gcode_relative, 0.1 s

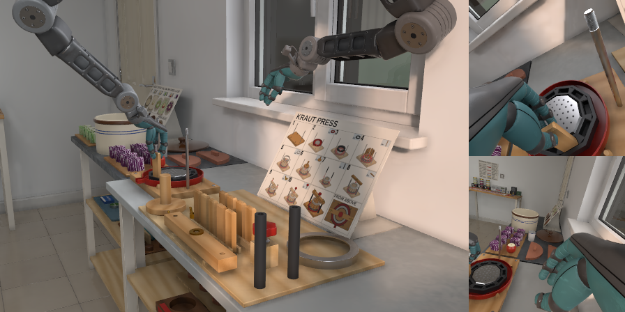R 399 -67 312, -3 45 -89, 87 45 20, 20, tips 15 29 124, 23 64 125, 6 64 126, -10 40 66. L 392 293 125, 2 1 -100, -86 51 -1, 8, tips 15 -34 125, 24 -57 126, 6 -57 126, -10 -43 56. Base. Camera -1046 -229 466, 96 17 -22, 18 -98 0

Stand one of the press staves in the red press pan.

T2 G91 G1 X0.0 Y0.0 Z0.0 A0.0 B0.0 C0.0 S12.2
T2 M100 (thumb) 0.1 2.5 0.2
T2 M100 (index) 0.2 -2.2 0.1
T2 M100 (middle) 0.1 -2.1 0.0
